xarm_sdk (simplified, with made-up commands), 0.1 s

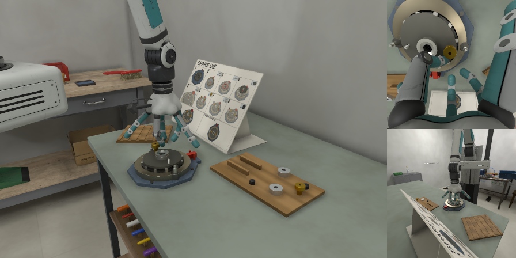R 518 -18 73, 0 0 -100, 97 25 0, 37, tips 0 -25 145, 113 -37 129, 16 22 147, -16 22 147, -111 -36 131. Base. Camera -108 -552 433, 76 53 -37, 56 -83 -3
arm.set_servo_cartesian([517.6, -17.6, 72.6, -179.9, -0.2, 104.6])
arm.set_gripper_position(197)
arm.move_thumb(0.0, -25.0, 145.5)
arm.move_index(112.6, -36.8, 129.1)
arm.move_middle(15.8, 21.8, 146.6)
arm.move_ring(-15.7, 21.9, 146.8)
arm.move_little(-111.2, -36.2, 130.7)
base.move(0.0, 0.0, 0.0)

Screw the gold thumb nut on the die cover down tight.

arm.set_servo_cartesian([496.9, -13.1, 72.9, -179.9, 0.1, 104.8])
arm.set_gripper_position(200)
arm.move_thumb(0.0, -26.4, 146.2)
arm.move_index(112.6, -36.0, 129.3)
arm.move_middle(15.8, 21.9, 146.6)
arm.move_ring(-15.7, 22.0, 146.8)
arm.move_little(-113.0, -36.9, 129.5)
